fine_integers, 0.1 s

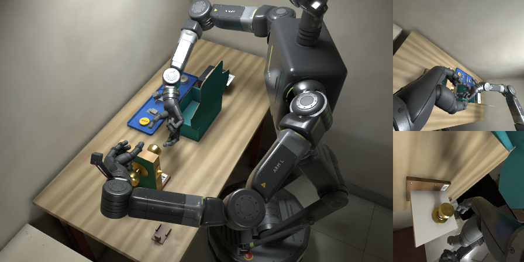R 453 54 976, 50 87 0, -61 35 -71, 71, tips 15 4 125, 23 89 126, 6 90 126, -10 40 63, -22 39 57. L 509 242 1139, -50 -86 -10, -77 39 50, 45, tips 15 -17 124, 23 -77 126, 6 -77 126, -10 -40 66, -22 -39 60. Base. Camera 342 921 1939, -2 -68 -74, -100 2 0
45279,5391,97623,-12491,9540,2036,7090,1486,377,12453,2344,8949,12561,607,8986,12574,-960,3978,6347,-2175,3921,5705,50903,24177,113950,11954,-11944,3871,4513,1484,-1651,12419,2341,-7672,12563,589,-7656,12561,-1018,-4004,6605,-2168,-3870,5952,0,0,0

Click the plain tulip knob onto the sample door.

44966,4708,102111,-12494,9530,2049,7111,1503,368,12448,2340,8969,12560,602,9005,12575,-960,3978,6547,-2078,3927,5847,50907,24188,113938,11958,-11948,3872,4521,1521,-1626,12418,2352,-7729,12559,586,-7676,12566,-1026,-4004,6581,-2138,-3866,5953,6,8,0
